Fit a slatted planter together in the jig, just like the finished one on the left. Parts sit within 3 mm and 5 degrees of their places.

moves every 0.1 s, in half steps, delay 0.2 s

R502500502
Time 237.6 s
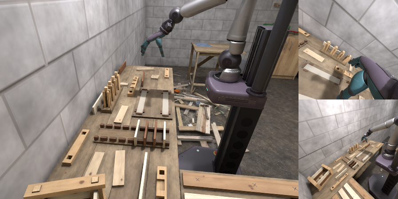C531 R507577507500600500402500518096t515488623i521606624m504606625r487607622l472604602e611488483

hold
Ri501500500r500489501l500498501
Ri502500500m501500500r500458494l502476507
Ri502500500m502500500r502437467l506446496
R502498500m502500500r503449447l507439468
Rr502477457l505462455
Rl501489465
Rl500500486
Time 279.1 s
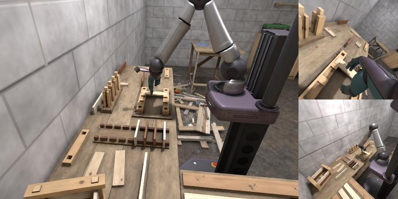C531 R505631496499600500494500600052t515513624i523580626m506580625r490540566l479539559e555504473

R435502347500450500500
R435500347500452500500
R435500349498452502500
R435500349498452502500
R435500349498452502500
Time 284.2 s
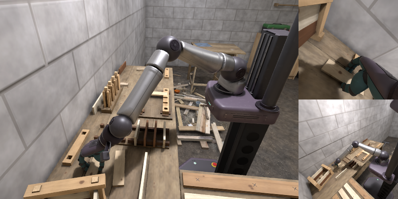C531 R449650368498600500400498509037t515519624i523571626m506572625r490540561l479539555e521548427

R522392541500492500500
R536388574500484500500r500501498l500501498
R552404604500478500500
R564430627500474498500
R571458640500470498500i499491498r499501499l500501499
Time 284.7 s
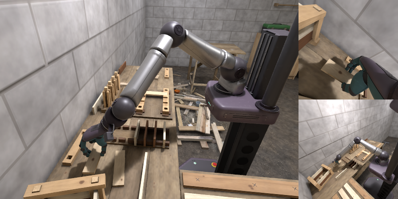C531 R452633375497600500400497504037t515519624i523572626m507572625r491540558l479540552e524536435

R574480647500470498500
R577496649500468498500
R577506651500466498500r500501499l500501499
R577510651500462498500
R577512653500458498500
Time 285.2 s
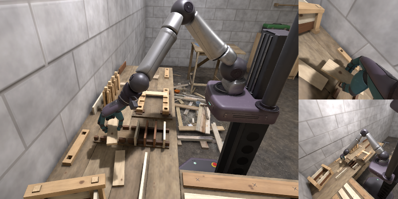C531 R465626402498600500401498484037t515519624i523571626m507572625r490541557l478541551e535517457

R577512653500456498500
R579512651500452498500
R579512651500448498500
R579512651500444498500
R577512651500440498500
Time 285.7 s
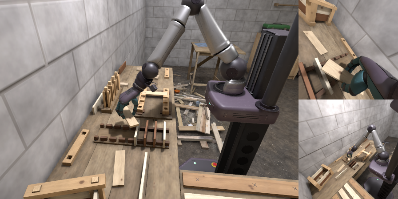C531 R479629431498600499410498456037t515519624i523571626m507572625r490542556l478542551e549510476

R577512649500436500500e545498548
R577512649500434500500
R577512651500430500500
R577512649500430498500
R574510647500428498500
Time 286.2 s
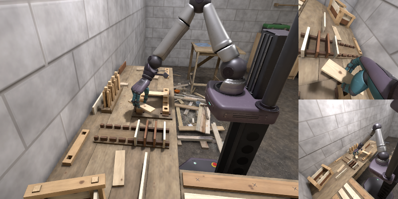C531 R493631460498600499436498423037t515519624i523571626m507572625r490542556l478542551e560508489

R572512642500432498500
R564512627500438498500
R553516608500448498500
R537522578502462500500
R523526549502474500500
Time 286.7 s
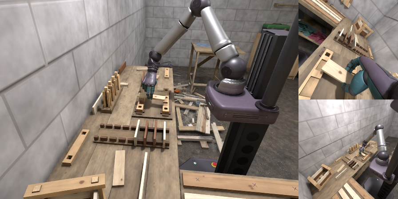C531 R507633488499600498476498403037t515519624i523571626m507572625r490542556l478542551e563513499

R511522525
hold
hold
hold
hold
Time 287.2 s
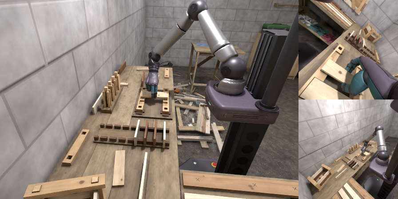C531 R511637496500600498491498400037t515519624i523571626m507572625r490542556l478542551e562519504

hold
hold
Rt502515498m499493498r500501500
R501498496
hold
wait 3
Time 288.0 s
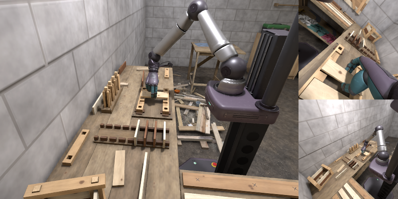C531 R511638496500600499491499400037t515519625i523571626m506571625r490543556l478542551e562519504

R502502498e494502497
R502506498498498502500e494504501
R502510498
R502512500
R502512500
R502512500500500502500
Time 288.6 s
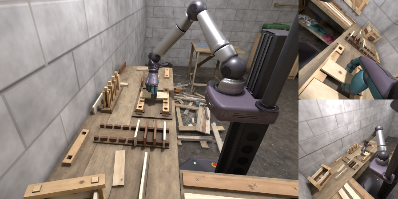C531 R511639495499600498492498400037t515519625i523571626m506571625r490543556l478542551e561519504

R502512500
R502512500
R502512498
R502510498
R502508498
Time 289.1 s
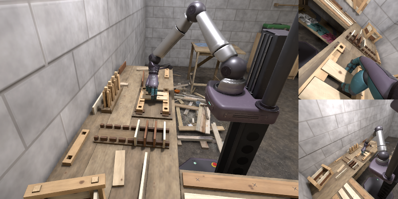C531 R511641496498600498492498400037t515519625i523571626m506571625r490543556l478542551e561521506

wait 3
Rt500508499i500496499m500497499
R502500500t499500500i500500501m500499500
Rt500498500i500502500m500502500
R502498500t500496500i500504500m500504500
Rt500495500i500507499m500506500r500499502l500499501
Rt500497499r500497503l501498505
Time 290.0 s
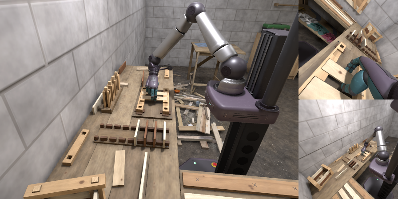C531 R511642495498600498492498400041t515517625i523573626m506573625r490543556l478542551e560522506

Rt500500499i500503500r500498506l500499504
Rr500499504l501498504
Rt500501500r500500503l500499504
Rr500500502l501499504
R500496498t500499500i500502499m500502500r500500502l500500503
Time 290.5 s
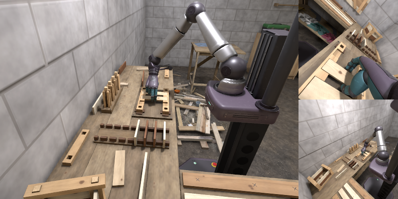C531 R511642495498600498492498400049t515515624i524579626m506578625r490540562l479540556e560521506

R499478494500502500500r500500502
R495460480500506500500i500501500r500500502
R487454445500518500500r500500502
R475460406500530500500
R464470372500540500500
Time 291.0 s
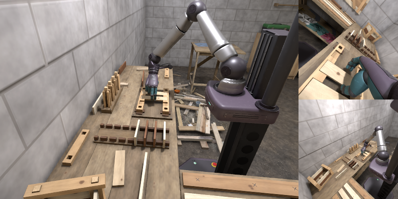C531 R510639494498600498490498401051t515514624i524580625m506580625r490540565l478539559e561520505

R458478352500546498500
R457482344500548498500
R456484342500550500500e484470444
R456484342500550500500e480474444
R456484342500550500500e477482447
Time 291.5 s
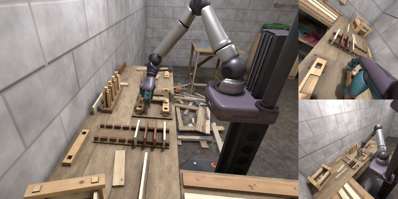C531 R504634472499600498467498406051t515514624i523580625m506580625r490540566l478539559e562512496

R456484340498550500500e473490451
R458486342498550500500
R458484342500552500500
R456484342500552500500
R456484342500550500500e438528460
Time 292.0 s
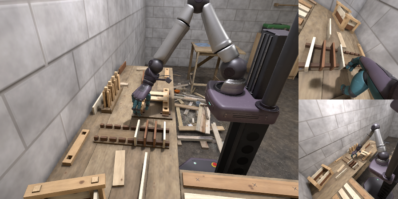C531 R494631438499600499434498425051t515514624i523580625m506580625r490540566l478539559e557508485

R456484342500550502500e429536453
R456484342500550502500e425538438
R456484342500550502500e426538413
R454488343500550502500e425542395
R457496344500550502500e429548380
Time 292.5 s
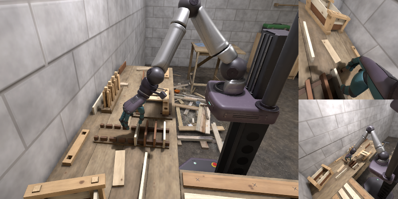C531 R485628407499600499413499451051t515514624i523580625m506580625r490540566l478539559e545512475

R460514350500548500500e429562374
R463534364500544500500e434574374
R471558393500536500500e443578391
R480570426500526502500e454576413
R491570461
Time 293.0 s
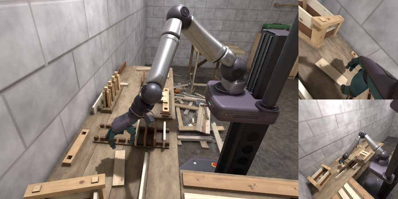C531 R476630378499600500402499481051t515514624i524580625m506580625r490540566l478539559e531522453

R498558482
R499536496
R502518500
hold
hold
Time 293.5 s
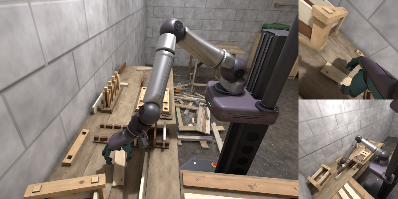C531 R474642370499600500401499490051t515514624i523580625m506580625r490540566l478539559e524534441

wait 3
R503498504
hold
hold
R501496504
hold
hold
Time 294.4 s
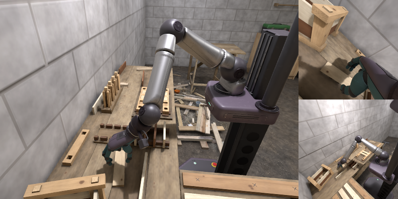C531 R474643371498600500401498490051t515514624i524580625m506580625r490540566l478539559e524534441

R502498502
hold
R502508502
R502526502
R502538502498502500500
R502540502
R502532502t500505500i500495500m500495500
R502520502
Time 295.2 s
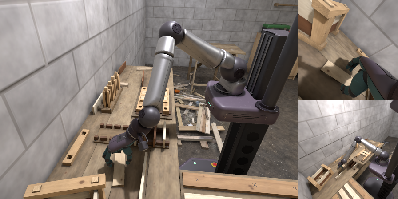C531 R474646371498600500400498490051t515514624i524580625m506580625r490540566l478539559e523536440

Ri500495500m500495500
Rt500504500i500495500m500495500
Ri500495500m500495500
Ri500495500m500495500
Rt500502500i500499500m500499500
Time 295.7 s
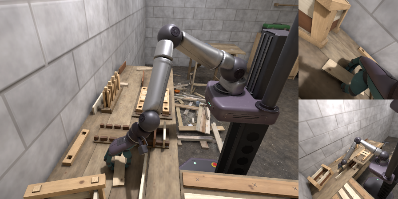C531 R474650371498600499400498491040t515518624i524573626m506573625r490540566l478539559e522539439

Rt501508499i500497499m500498499r500500498l501500499
Rt501514498i499495498m500496498r500500497l501500497
Rt501515497i499494498m500494498
Rt501515498i499493499r500500497l501500497
R503488504m500494498r500500497
R503466506500498502500l500500498
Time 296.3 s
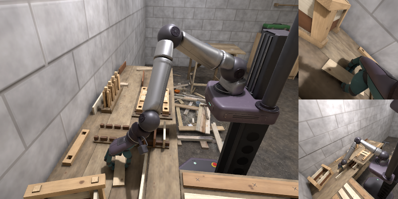C531 R474650371499600499400499491038t515519624i523572625m506572625r490540563l479539557e522539439

R507436521500492502500r500500497l500500498
R516408546500482502500
R527402581500472500500r500501497l500501498
R540412614500460500500e564404618
R547434637502452498500e574412631
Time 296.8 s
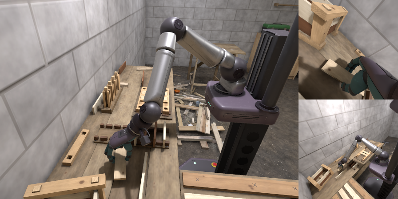C531 R475640374498600499401498486037t515519624i523572625m506572625r491540559l479539553e524533443

R553454652502444498500r499501499l500501499
R556470658500442498500
R556478660500440498500
R558482660500442498500t500514497r500501499l500501499
R556480660500442498500
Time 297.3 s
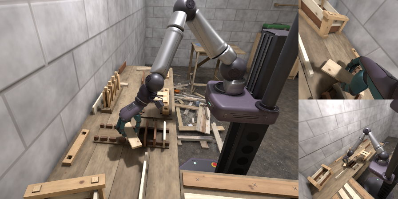C531 R483629401498600500411498454037t515519624i523572625m506572625r490541557l478541552e539515466

R556480662500442500500
R556480662500442498500
R558482664500442498500
R556482662500440498500
R557484664500440498500
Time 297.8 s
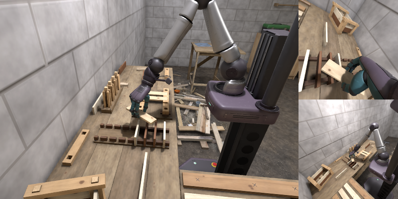C531 R493626429498600499433498426037t515520624i523572625m506572625r490542556l478542551e557503473

R556488662500440498500
R556500660500442498500
R553520654500444498500
R544542633502452498500e474544560
R534566600502464498500
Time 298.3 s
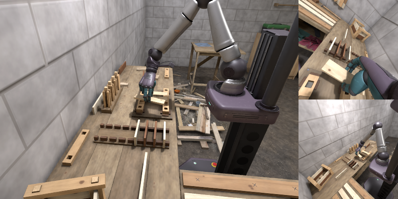C531 R504623463499600498471498404037t515520624i523572625m506572625r490542556l478542551e563503482

R521572566502476498500
R513568535
R506550515
hold
hold
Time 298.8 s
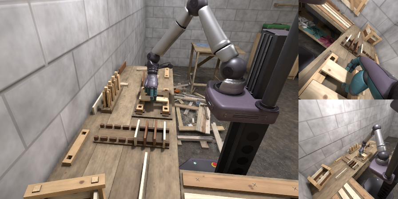C531 R510634479500600498491498400037t515520624i523572625m506572625r490542556l478542551e558512493

hold
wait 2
Rt502514498m500494499r500501500
R502500498
hold
hold
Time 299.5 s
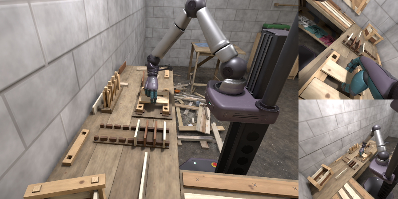C531 R510638480501600499492499400037t515520624i523572625m506572625r490542556l478542551e556514495

hold
R502500498
R500504498
R500508498502500500500
R500510498
R500512500
R502512500
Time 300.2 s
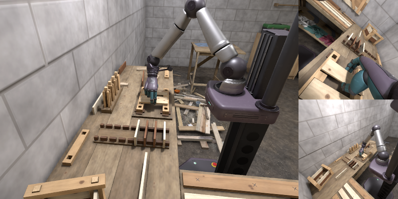C531 R510638480501600499492499400037t515520625i523572626m506572625r490543556l478542551e556515495

R502512500
R502510500
R502510500
R502510500
R502510500
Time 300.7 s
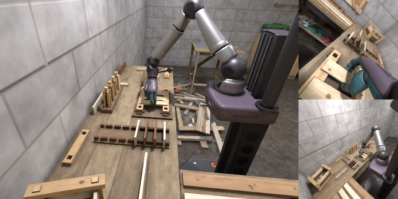C531 R510641480501600500492500400037t515520625i523572626m506572625r490543556l478542551e555516495

R502508500
hold
hold
Rt500512498i500494499m500495499
R500500500t500504500i500498500m500498500
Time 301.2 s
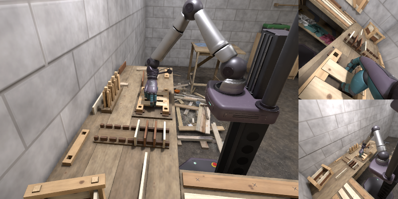C531 R510642480501600500492500400037t515520625i523572626m506572625r490543556l478542551e554517496

Rt500499500i500501500m500501500
R502498500t500497500i500503500m500503500
R502498500t500495500i500505500m500505500
Ri500506500m500505500r500500503l500499501
Rt500498500i500504500r500499504l501498505
Ri500501500r500496505l500498504
Rt500501500r500498505l501499506
Rr500500504l500499504
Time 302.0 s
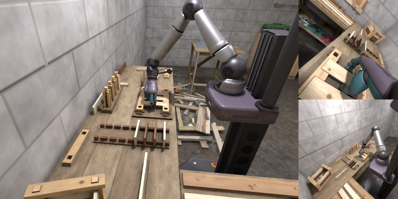C531 R510642480501600500492500400048t515514625i524578626m506578626r490543558l478541551e554517496

R500496500r500501503l501499504
R496478499r500500502l500500502
R486456498t500502500i500499500m500499500r500499502
R455436494t500501500
R418428491
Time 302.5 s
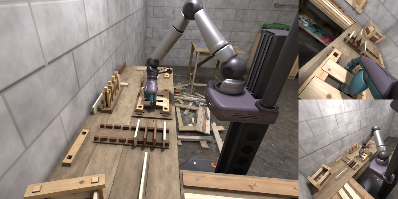C531 R510642480501600500492500400048t515515625i524578626m506579626r490541564l479539559e554517496

R383426488
R365428486e453516466
R357428485
R355428485
R353428486
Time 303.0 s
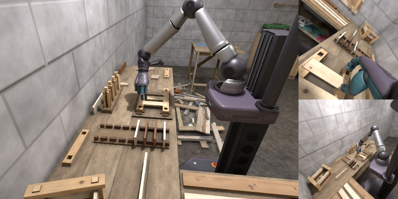C531 R496630479501600500492500400046t515516625i524577626m506578626r490540566l478539560e551515490

R353428486500500502500
R355430485
R361434487
R375442487
R391456488
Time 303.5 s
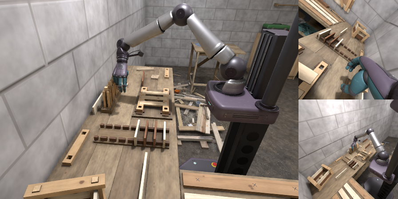C531 R464615476501600499492500400046t515516625i524577626m506578626r490540566l478539560e539524485

R422478492
R449498497
R476506499
hold
hold
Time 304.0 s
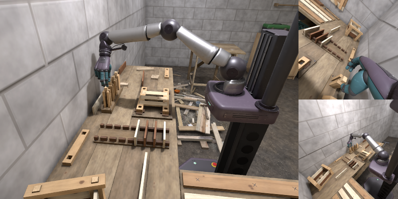C531 R445608474501600500492500400046t515516625i524577626m506578626r490540566l478539560e527540481

R502500500
hold
hold
R502518500500500502500
R502538500
R502560500
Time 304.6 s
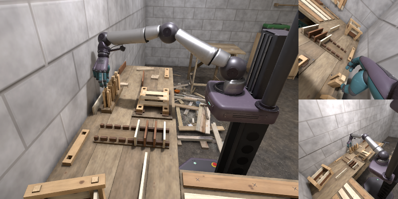C531 R443609473500600500492500400046t515516625i524577626m506578626r490540566l478539560e525543481

R502568502
R502562502
R502550500t500505500i500494500m500495500
R502530500
Rt500505500i500494500m500495500
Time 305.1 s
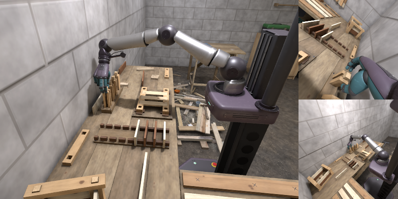C531 R443619474500600500492500400046t515516625i524577626m506578626r490540566l478539560e524546482

R502506500t500505500i500494500m500495500
Rt500505500i500494500m500495500
Rt500501500i500499500m500494500
Rt500505499i500497499m500498499
Rt501512497i499494498m500496498r500501498l501500498
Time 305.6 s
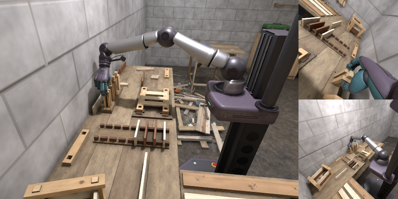C531 R442623474500600500492500400034t515522625i524570626m506571626r490540566l478539560e524548482

Rt501519495i499491497m500494497r500500497
Rt501519495i499490497m500492497l501500497
Ri499490498r500500497
Rr500500497l500500498
Rr500500497l500500498
R504486499t502518496r500500497l500500498
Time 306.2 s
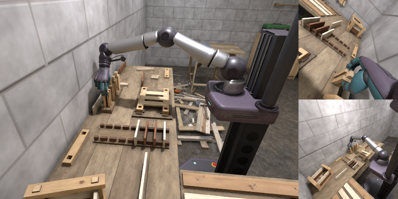C531 R442623474500600500492500400031t515523624i524569625m507569625r490540563l479539557e524548482

R504464499
R506430501r500501497l500501498
R508394503502504500500
R522370511502510500500
R541358521500520500500r499501499l500501498
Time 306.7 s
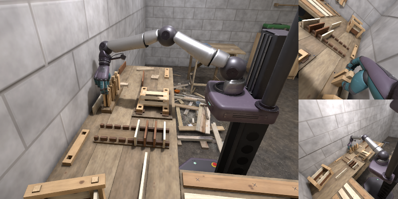C531 R443619474500600500492500400031t515523624i524569626m507569625r491540559l479540554e525546482

R570368537500534500500e586366507
R596392554500548500500e616350507
R620428565500560500500r500501499l500501499e633352500
R635462573500566500500
R641494576500570500500
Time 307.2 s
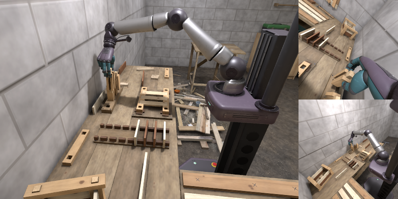C531 R451594478500600501477500403031t515523624i524569626m507569625r490541557l478541551e537525483

R644516577500572500500
R646532577498572500500
R646538577498572500500
R645542575500570500500
R643542575500570498500
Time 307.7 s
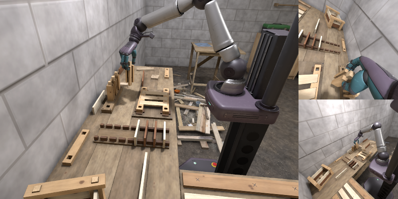C531 R477592493499600500435500424031t515523624i524569626m507569625r490542556l478542551e563502481

R643542575500572498500t503518495r500501500
R641542576500572498500
R641542576500570500500
R639540572500568500500
R628538567500564500500
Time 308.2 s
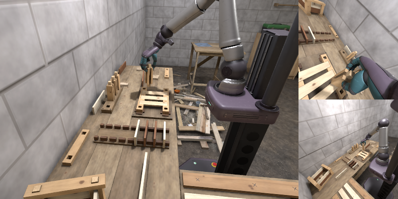C531 R505600508499600500407499463031t516523624i524569626m507569625r490543556l478542551e580494476

R611538558500556498500
R585538545500542498500
R556536529502528498500
R535530518502516498500
hold
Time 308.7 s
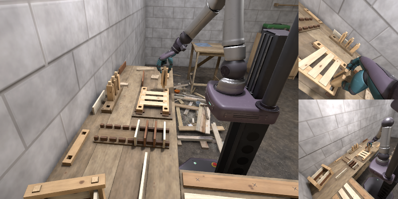C531 R528608521499600500400499503031t516523624i524569626m507569625r490543556l478542551e588492474

hold
R502502500
hold
hold
hold
R500500500
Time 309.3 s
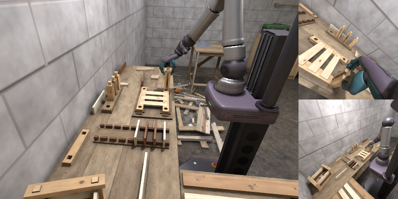C531 R532612523500600500401500510031t516523624i524569626m507569625r490543556l478542551e588493476

R500504500498498502500
R500506502497498505500
R500510502
R500512502
R500514500
R502514498
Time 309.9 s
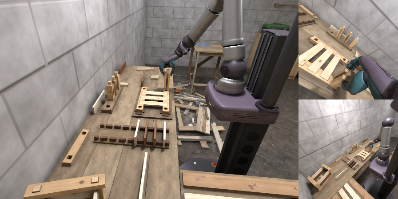C531 R532613523499600499400499509031t516523624i524569626m507569625r490543556l478542551e588493477

R502514498
R502512498
R500512500
R500512500
R502514500
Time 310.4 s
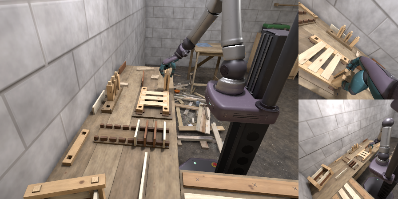C531 R532616523498600499400499509031t516523624i524569626m507569625r490543556l478542551e587494480

R502514500
R502514498
R502512498
R502510498
hold
